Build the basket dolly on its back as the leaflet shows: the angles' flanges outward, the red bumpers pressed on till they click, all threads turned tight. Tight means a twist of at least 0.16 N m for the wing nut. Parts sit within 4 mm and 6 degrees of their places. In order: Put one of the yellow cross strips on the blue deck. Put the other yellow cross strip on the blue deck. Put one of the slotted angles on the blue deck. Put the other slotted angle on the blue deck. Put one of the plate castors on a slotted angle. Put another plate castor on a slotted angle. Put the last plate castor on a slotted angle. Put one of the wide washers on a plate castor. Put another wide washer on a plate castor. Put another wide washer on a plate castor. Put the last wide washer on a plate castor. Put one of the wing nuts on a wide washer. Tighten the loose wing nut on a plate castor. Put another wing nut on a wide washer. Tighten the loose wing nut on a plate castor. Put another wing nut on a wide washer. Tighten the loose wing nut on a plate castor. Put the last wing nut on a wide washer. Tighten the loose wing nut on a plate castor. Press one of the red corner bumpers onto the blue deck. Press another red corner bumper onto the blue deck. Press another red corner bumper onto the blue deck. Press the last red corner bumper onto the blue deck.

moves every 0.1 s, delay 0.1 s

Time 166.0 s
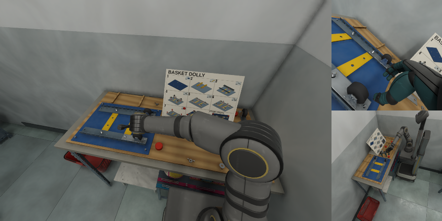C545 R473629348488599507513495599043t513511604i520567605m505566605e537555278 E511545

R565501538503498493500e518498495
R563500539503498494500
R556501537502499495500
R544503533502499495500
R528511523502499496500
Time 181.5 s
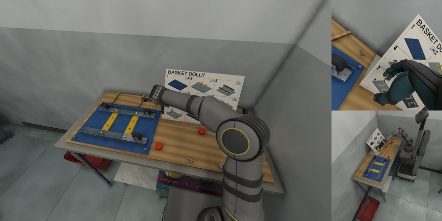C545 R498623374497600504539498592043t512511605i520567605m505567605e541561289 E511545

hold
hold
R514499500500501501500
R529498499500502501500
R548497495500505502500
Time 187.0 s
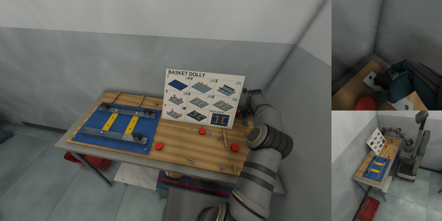C545 R623646386481591536596525488031t513517605i520561605m505561605e575585299 E511545

Rt500505500i500495500m500494500
Rt500504499i500498499m500498499
Rt501515496i499494498m500494497
Rt502525492i499490497m500490495
Rt502527491i498488497m499488495
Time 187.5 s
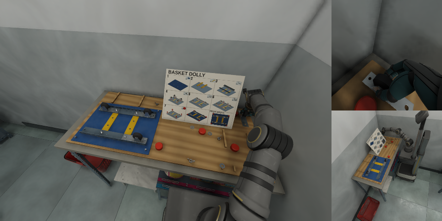C545 R623646386481591536596525488025t513520604i520557605m505558605e575585299 E511545

Ri498487496m499487495
Ri498486496
hold
Rt503526491i499487496
hold
R500499499
R500492499
R501483499
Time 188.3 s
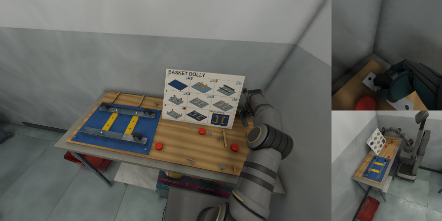C545 R623646386481591536596525488024t512521604i520557605m505557605e575585299 E511545

R501466496
R502453490
R502444480e500473480
R501443471499499500500
R498447462499498500500
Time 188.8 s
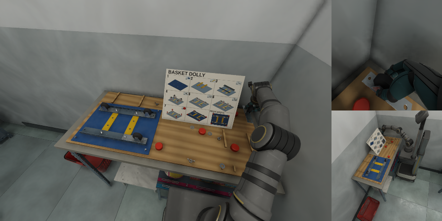C545 R624631383481591537596525488024t512521604i520557605m505557605e574579295 E511545

R494452455499497500500
R488458451500496500500
R482464448500495500500
R473470448500494500500
R466475449499493500500
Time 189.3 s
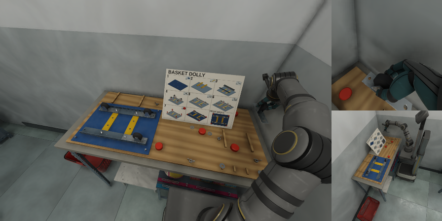C545 R620610364480591536597524493024t512521604i520557605m505557605e568560276 E511545

R459480453499492500500
R453485458499491500500
R448490463499490500500
R444493467499489501500
R441496472499488501500
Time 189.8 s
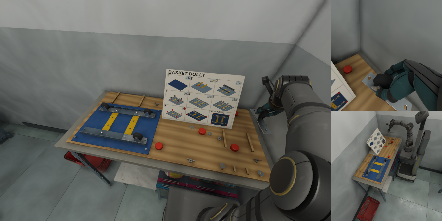C545 R602601343477592533597523505024t512521604i520557605m505557605e546549257 E511545

R439498477500488501500
R438500481500487500500e457509469
R437502485500487500500
R436504488499486500500
R435506491499486501500
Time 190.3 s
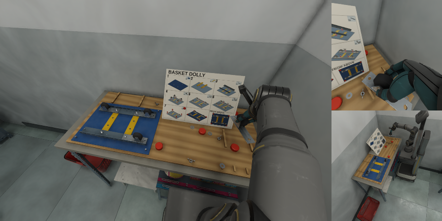C545 R574601333471592528595522523024t512521604i520557605m505557605e525552242 E511545

R435507494500485501500e493510470
R435507497500485501500
R435508499500484500500
R435509501500484500500
R436510502500484500500
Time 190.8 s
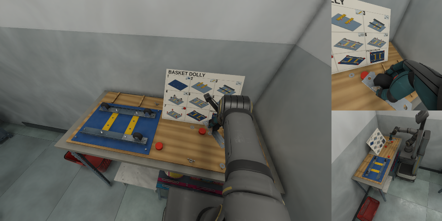C545 R545604330466592521587522543024t512521604i520557605m505557605e520557230 E511545

R440510503500485501500
R450508504500487501500
R464506504500490501500
R480503503
hold
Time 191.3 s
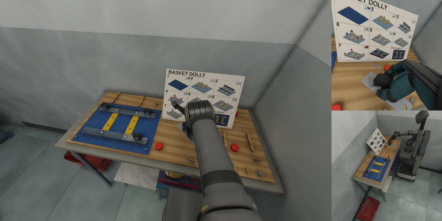C545 R520609330463592513576522561024t512521604i520557605m505557605e521557228 E511545

hold
hold
R501499500
B500501500
B500507500
B500517500
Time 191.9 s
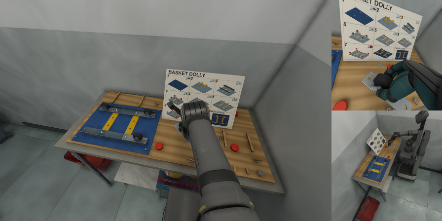C545 R518609330462592513575522562024t512521604i520557605m505557605e521557228 E511545

B500530500
B500542500
B500551500
B500558500
B500563500
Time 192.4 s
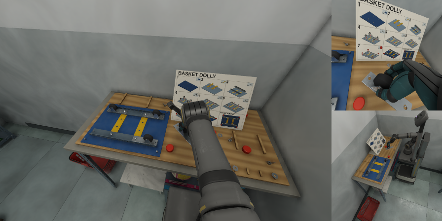C545 R517609330462592513575522562024t512521604i520557605m505557605e521557228 E511545

B500565500
B500564501
B500560501
B500555500
B500547500
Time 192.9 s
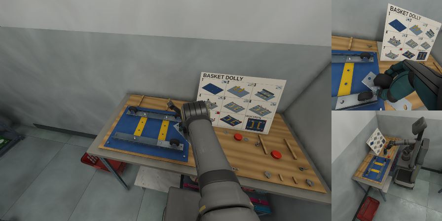C545 R518609330463592513575522562024t512521604i520557605m505557605e522557228 E511545

B500536500
B500524500
B500512500
hold
hold
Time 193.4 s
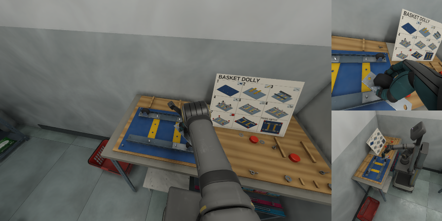C545 R518609330463592513575522562024t512521604i520557605m505557605e522557227 E511545

hold
hold
hold
hold
R491506508500490500500t504526490
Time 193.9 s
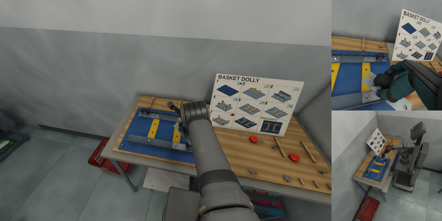C545 R518609330462592513575522562024t512521604i520557605m505557605e521557228 E511545

R479514518500480500500
R469523531500471499500
R464526538501468499500
R456527536501470500500
R447524527501474500500
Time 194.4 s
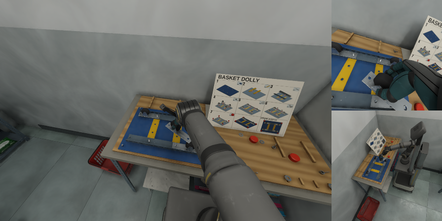C545 R508616339462592501554521582023t514521604i520557605m505557605e529551240 E511545

R439519516501479501500
R435514507501483501500
R433513501502487502500
R434514497501489501500
R437517494501491501500
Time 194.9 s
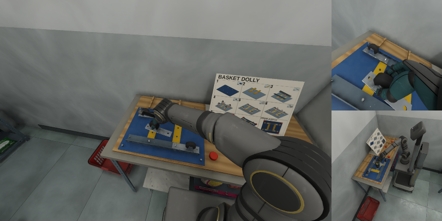C545 R481625345463592489525521595023t514521604i520557605m505557605e543551268 E511545

R443519492501492500500
R459521493501494500500
R477522495501496500500
R492515498t502525491i499486496
R499507499500499501500
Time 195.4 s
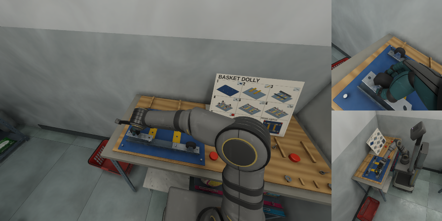C545 R459634343464592486514520597023t514521604i520558605m505557605e537558283 E511545

hold
hold
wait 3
R502498501
hold
hold
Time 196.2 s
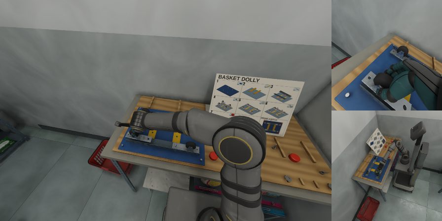C545 R459636342464592486513520597023t514521604i521557605m505557605e537559284 E511545

R502499500
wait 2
R501499500500500499500
R501500500500500498500
R500501500501500496500
R500502500501500495500
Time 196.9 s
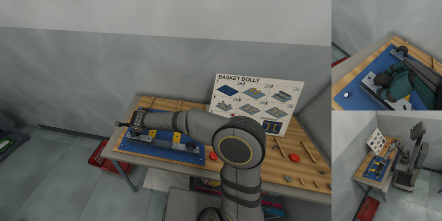C545 R459636342465593486513520597023t514521604i521557605m505557605e536559284 E511545

R501503500501501495500
R501504500501501496500
R501504501
R501503501
R501502501
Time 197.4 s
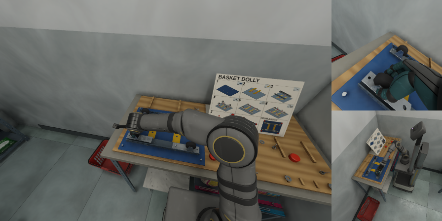C545 R459638343471595488515517597023t514521604i521557605m505557605e534560285 E511545

R500501500t501525491
R500501499
R501501498
R503501499
R503501500
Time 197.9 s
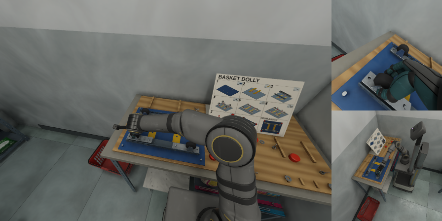C545 R459639342471595488515517597023t513521604i521557605m505557605e534560286 E511545

R502501502
R501502502
R501503500
R501503499
R501504499
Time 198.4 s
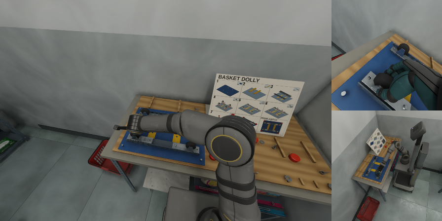C545 R459641343471595488515517597023t513521604i521557605m505557605e533560286 E511545

R501505500
R501504500
R501502500i497485495
hold
hold
Rt501513497i500493498m500493498
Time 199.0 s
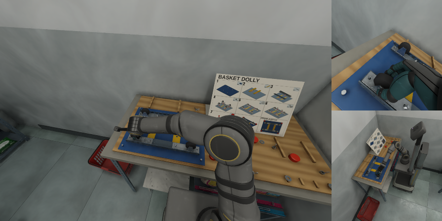C545 R459642343471595488515517597024t513521604i520557605m505558605e533561287 E511545

Rt501500500i501500500m500499500
Rt500499500i501501500m500501500
Rt500499500i500502500m500502500
R501500500t500499500i500502500m500502500
Rt500498500i500503500m500503500
Rt500495500i500505500m500505500
Rt500496500i500503500m500503500
hold
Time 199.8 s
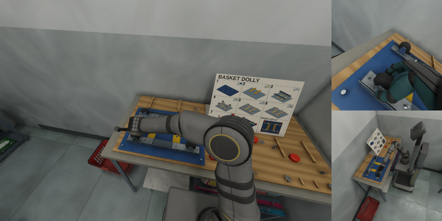C545 R459643343471595488515517597034t513516604i520563605m505563606e533561287 E511545

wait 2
Rt500501500
R501492500
R501478500
R501467500
R501462500
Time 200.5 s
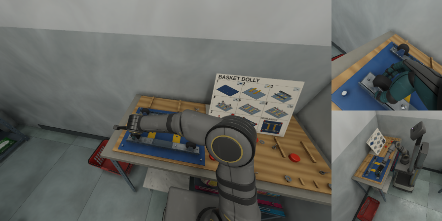C545 R459638343471595488515517597036t513515604i520564605m505564606e533560286 E511545

R501469500
R501481500e505498498
Re503501502
hold
hold
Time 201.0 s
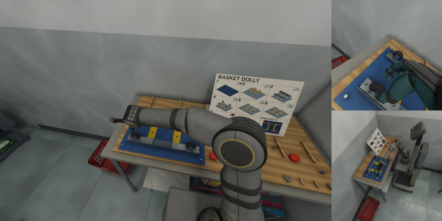C545 R459629342471595488515517597036t513515604i520564605m505564606e536558283 E511545

hold
Rt500499500i500501500
Rt500494501i498508501m499492496
Rt500485501i496517501m499481483
Rt500478499i495521499m500475467
Rt500480498i494517497m501483463
Rm501492478
Rm500499490
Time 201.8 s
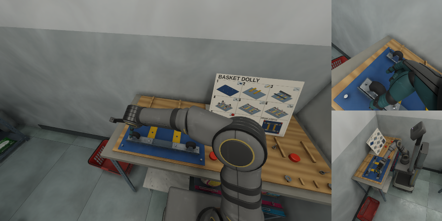C545 R459629342471595488515517597054t513495605i515585605m505538574e536558283 E511545

Rm500500496
hold
hold
R510500501501507498500t500504501i500491500
R522501501501515496500t500508500i500484492
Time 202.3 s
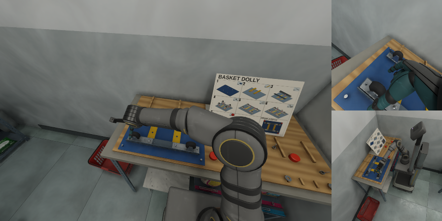C545 R459629342471595488515517597061t513490603i513589604m505537563e536558283 E511545

R539503501502522494500t500511496i500483487
R555506502501525493500t500513490i500489488
R566507503501525493500t500512487i501490494
R571508503501522494500t500511490i501490499
R574508503500520494500t501511495i501495500
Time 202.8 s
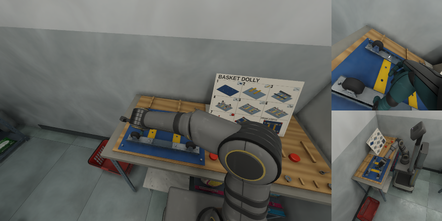C545 R477631344477597498545513588033t513506596i513567591m505537563e537554275 E511545

R575508503500518495500t501510498i501495500
R574508503499516495500t500505499
R574508503499515495500i500498500
R574508503499514496500
R574508503499513496500t501502500
